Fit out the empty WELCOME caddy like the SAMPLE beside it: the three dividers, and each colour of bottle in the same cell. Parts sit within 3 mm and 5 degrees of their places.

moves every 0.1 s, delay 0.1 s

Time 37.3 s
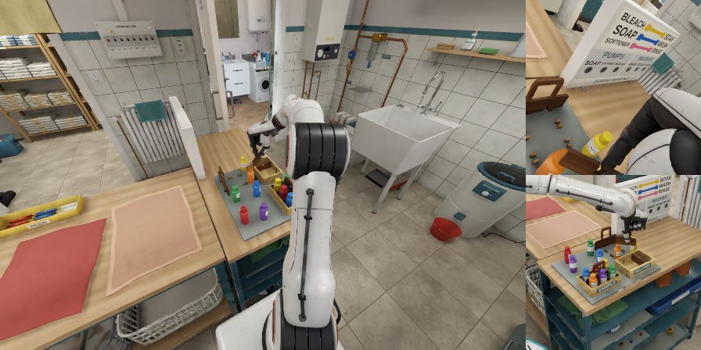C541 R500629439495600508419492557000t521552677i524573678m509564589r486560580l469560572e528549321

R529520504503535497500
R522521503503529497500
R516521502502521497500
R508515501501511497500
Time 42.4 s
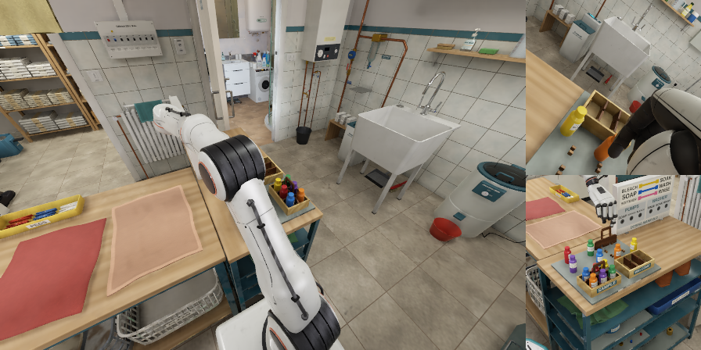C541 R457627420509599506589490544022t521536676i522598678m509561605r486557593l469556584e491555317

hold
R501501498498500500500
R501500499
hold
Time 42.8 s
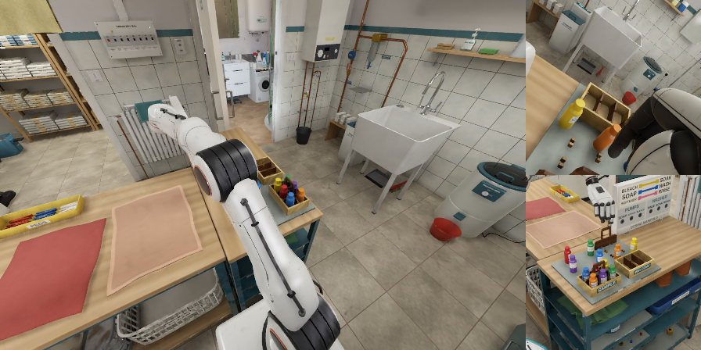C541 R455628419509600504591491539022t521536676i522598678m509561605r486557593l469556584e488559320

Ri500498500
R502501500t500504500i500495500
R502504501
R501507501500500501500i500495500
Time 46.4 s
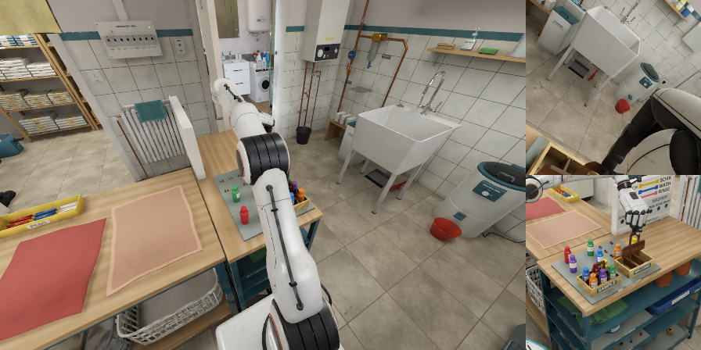C541 R505619446510599497591492540000t521552676i524573678m509564589r485561580l469559573e505561332

R504507501
hold
hold
hold
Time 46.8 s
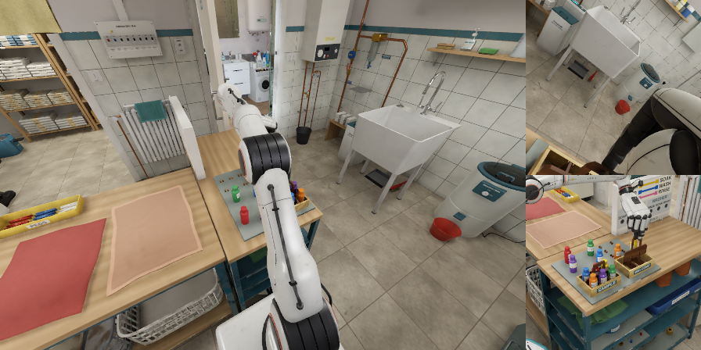C541 R507622447511599498591491540000t521552676i524573678m509564589r485561580l469559573e506561333

R500500499
R502501499499502500500
R503503500498503501500
R503504500498503501500
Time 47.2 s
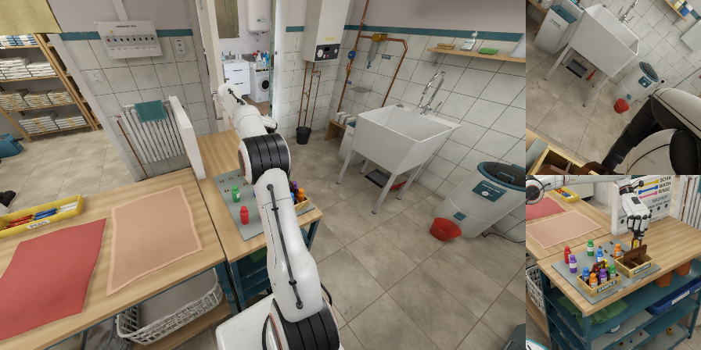C541 R507622448511599497592491538000t521552676i524573678m509564589r485561580l469559573e506562334

R501504499
R500504499
R500503500
R500502501
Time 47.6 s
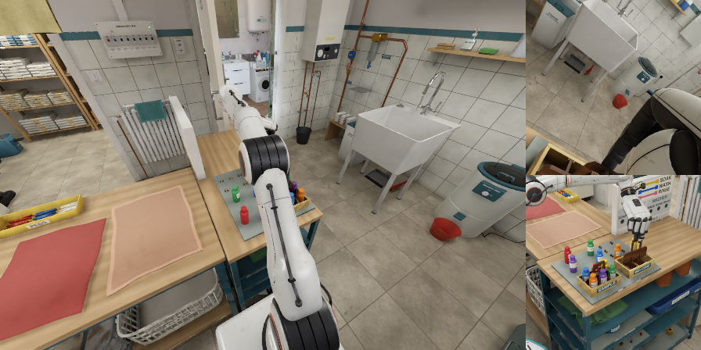C541 R508624448510599495593493537000t521552676i524573678m509564589r485561580l469559573e505564336

R500502500501500501500
R501502497502500501500
R503503495503500501500
R502504495503500501500
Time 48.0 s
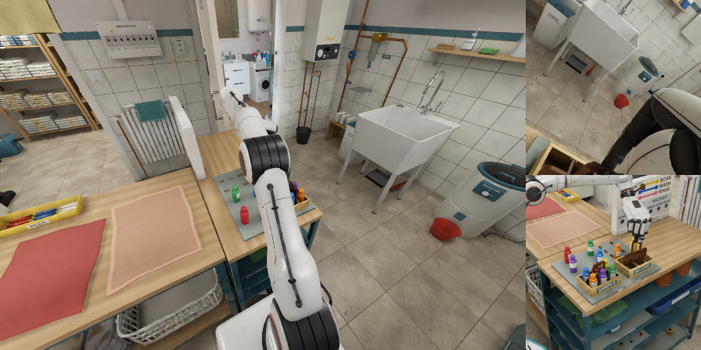C541 R508626447509600498593493536000t521552676i524573678m509564589r485561580l469559573e506562334

R501504497502500501500
R501504498501500501500
R501504498501500501500
R501504497
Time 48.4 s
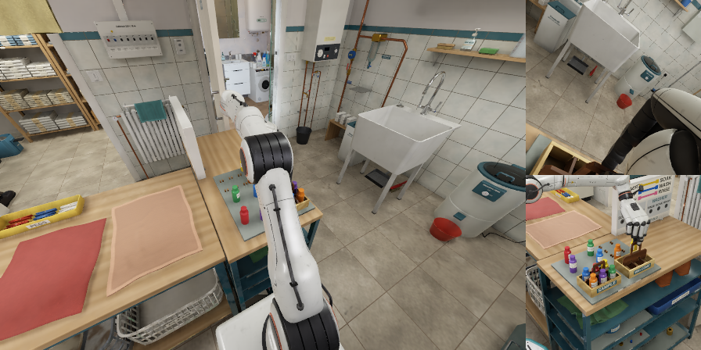C541 R508628447507600499593493536000t521552676i524573678m509564589r485561580l469559573e507560332

R502504497501500501500
R501505498
R501505499
R500505499
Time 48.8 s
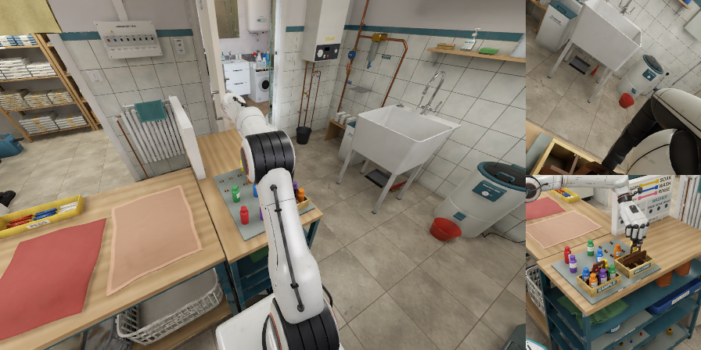C541 R508631446506600500593494536000t521552676i524573678m509564589r485561580l469559573e507559331

R501504499
R501504499
R501505499
R500505498
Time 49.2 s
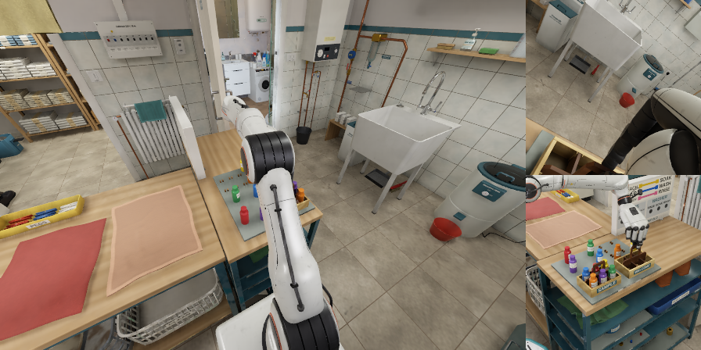C541 R508634446506600500593494536000t521552676i524573678m509564589r485561580l469559573e507560332

R500503498
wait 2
R500500500t501507498i501493498
Rt500499500i500499500
Ri500501500
R501497499t500498500i500501499
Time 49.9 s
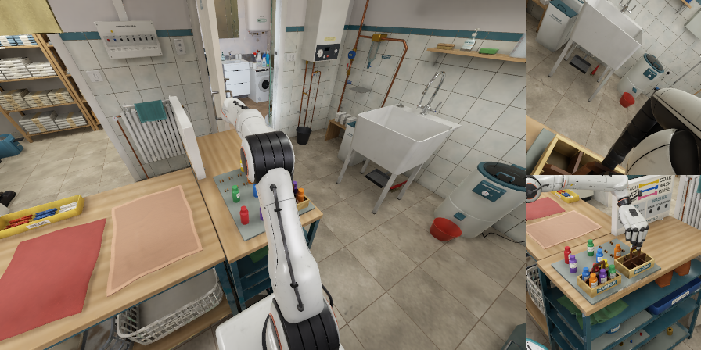C541 R508635447506600500593494536000t521551676i523574679m509564589r485561580l469559573e507560332

R501488498t501498500i500502500
R499479494t501498500i500503500
R493480476t500492500i498514500m500497504r500499502l501498503
R488487456500498501500t500487500i497519501m500499505r500497509l500498504
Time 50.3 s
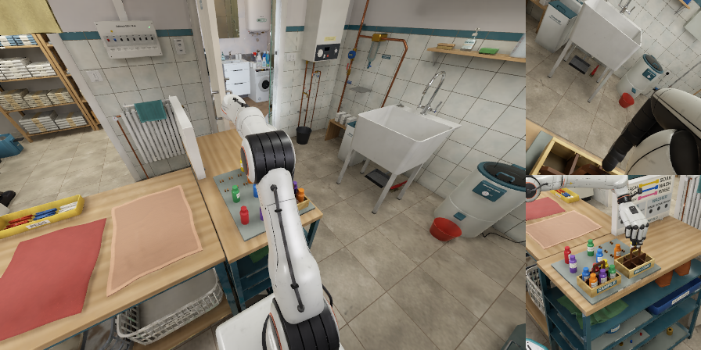C541 R508630445506600501593494536000t521549676i523576678m509564589r485561580l469559573e507558330

R485494444500497501500t500486500i498519500m500498510r500499507l501497508
R484500440500498501500t500492500i499510500m500500507r500499504l500499505
R483504442499498501500t500498500r500500503l501500504
R483505442498497501500i500501500m500500503r500500503l501500502
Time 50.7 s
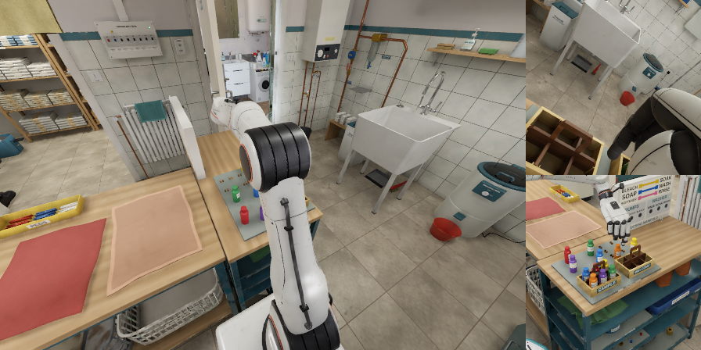C541 R502627424505600502592495539023t521535676i521596678m509562599r486559587l469556580e510545312

R484506441498498501500m500500503r500500503l501500502
R484507440498498502500m500500503r500500503l500500502
R484507442498498502500m500500503r500500503l500500502
R484507442498497502500m500500503
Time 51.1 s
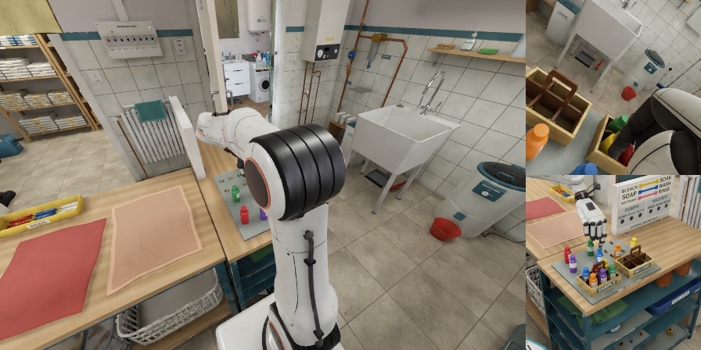C541 R494630399503600502590497543023t521535676i522598678m509562602r486558591l469556582e515538293

R485508445m500500503r500499502l501499501
R486508449498498501500l501499501
R489506463
R493504475498499501500
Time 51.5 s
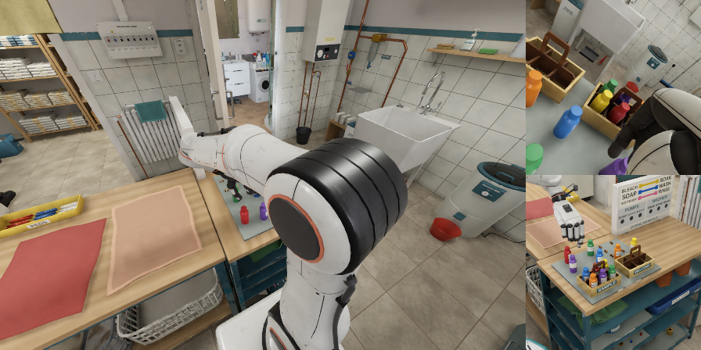C541 R488634375501600502589498546023t521535676i522598678m509561605r486558594l470556584e522536279

R497502488
hold
hold
hold
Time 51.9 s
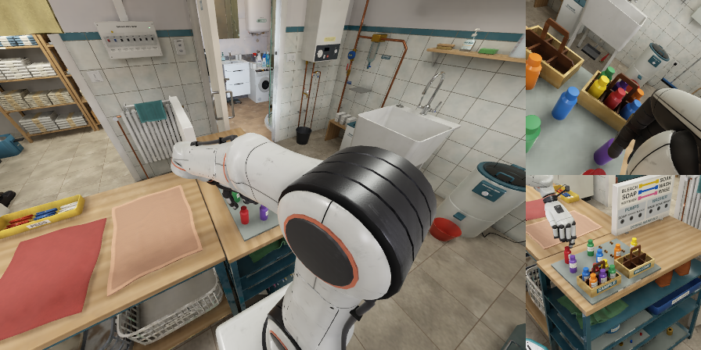C541 R486635368500600501588499547023t521535676i522598678m509561605r486557594l470555584e524535276

hold
hold
hold
hold
hold
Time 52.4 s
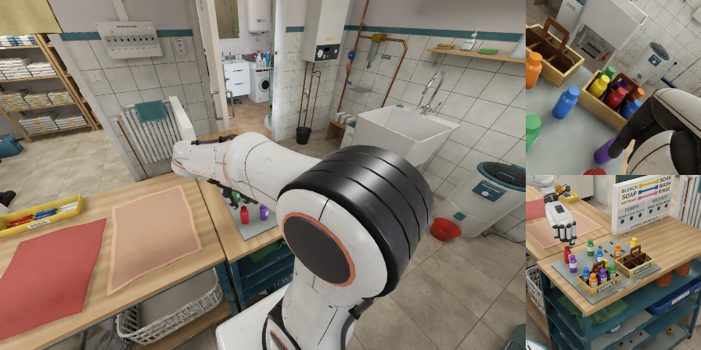C541 R486635368500600500588500547023t521535676i522598678m509561605r486557594l470555584e524535276

hold
R499507500t500504500i500494500
R498515499
R498516499t500504500i500494499
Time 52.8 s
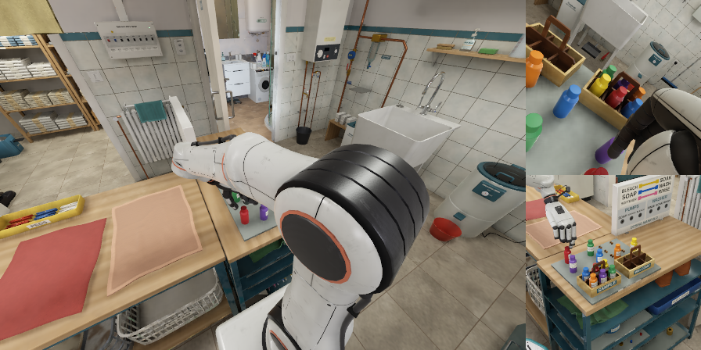C541 R485637368500600500588500547020t521537676i522595678m509562605r486557594l470555584e523535277

R500512499t500504500i500494499
R501508500i500495500
R501505500t500503500
Rt500504500i500496500
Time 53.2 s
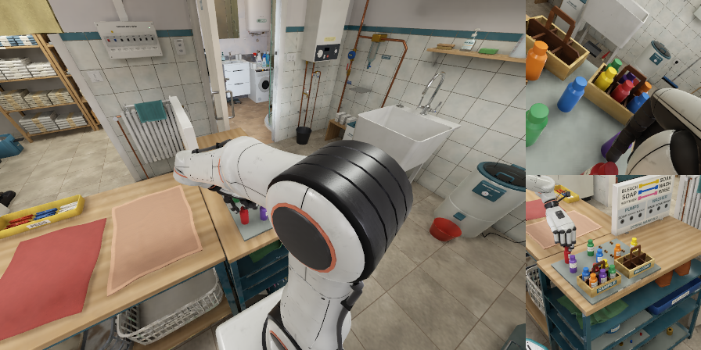C541 R485643368500600500588500547012t521541676i522588678m509562605r486557594l470555584e521536279

Rt500504500i501495500
Rt500504500i501495500
Rt500501499i500498499
Rt501506498i501494497m500500498r500500498l500500498
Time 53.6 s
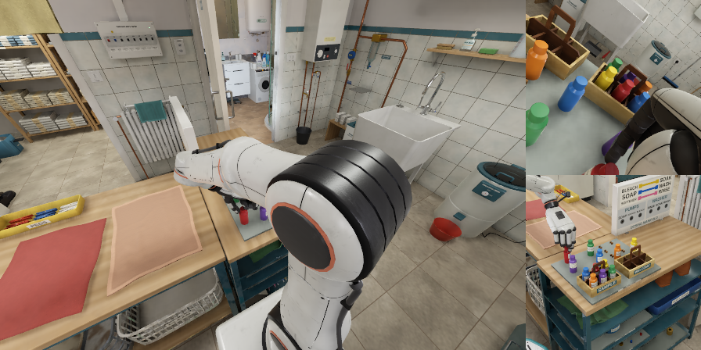C541 R485643368500600500588500547008t521544677i522585679m509562605r486557594l470555584e521536279

R500498500t501511497i501489496m500499495r500500496l501500496
R501489501500499500500t501514496i502488496r500500496l501501496
R501477503500498500500m500500495r500500496l501501496
R503464512500493500500i502488497m500500495r500500496l501501496
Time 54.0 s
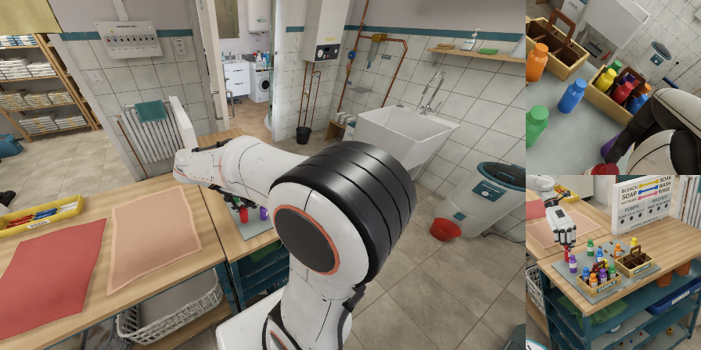C541 R485640368500600500588500548006t522545676i522584677m509561601r486557590l470556581e522535278

R505456522500487500500t501513497i502487496r500501496
R508460533500480501500m500500496r500501496l500501497
R510469542500475501500m500500496r500501496l500501497
R511479547500472500500m500500496r500501496l500501497
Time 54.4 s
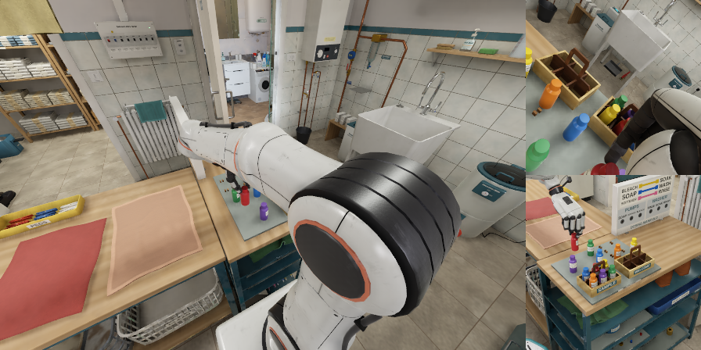C541 R488622382500600499571501571006t521545676i523584678m510562595r486558584l470557576e526535273

R511486550501470500500m500500496r500501496l500501497
R511492551502469501500
R511496549502470502500m500501497r499502498l500501498
R511498547502472501500
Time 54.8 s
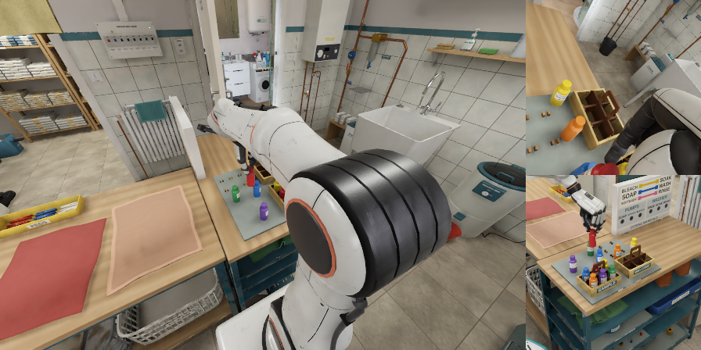C541 R491618401501600498537502593006t521545676i523584678m510562591r486559581l469558573e525535276

R511501544503474501500t502513496m500502498r499502499
R510504541503476502500
R509505540502477502500
R509506538502478502500
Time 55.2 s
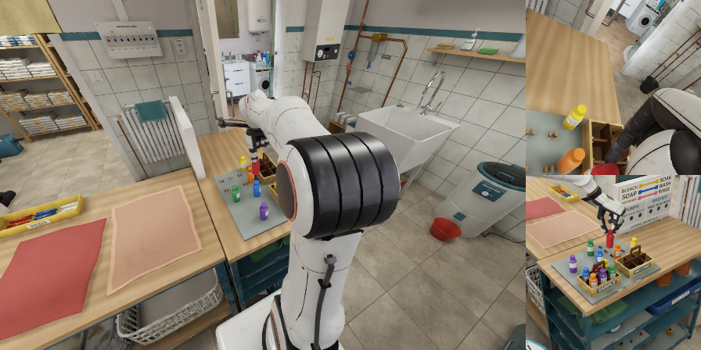C541 R496618420501600498498502600007t522546676i523584678m510564589r485561580l469559572e523536287

R509509537502478502500
R509511536502479502500
R507513532502481502500
R505515526502484501500
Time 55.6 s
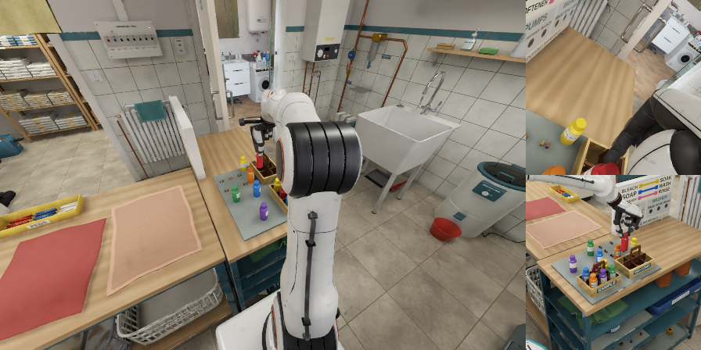C541 R499622436501600499465501594007t522546676i523584678m510564589r485561580l469559572e523541304

R503514517501489501500
R501509507
R500504501
hold
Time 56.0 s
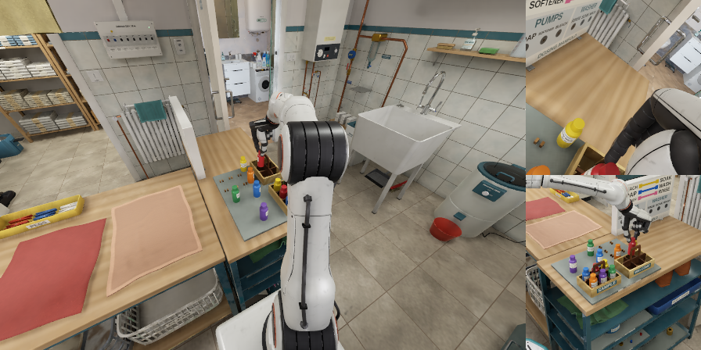C541 R501627443501600500453501588007t522546676i523584678m510564589r485561580l469559572e524545315

hold
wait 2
R500499498
hold
R500499498
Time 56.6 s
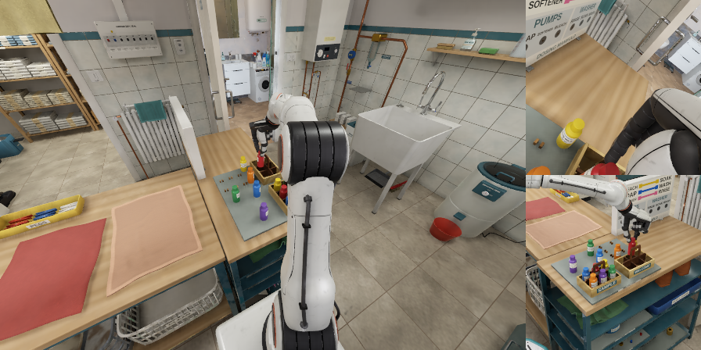C541 R501627443500600500453500588007t522546676i523584678m510564589r485561580l469559572e525545314

hold
hold
R501507498501500499500
R502515496503500499500
R502521497
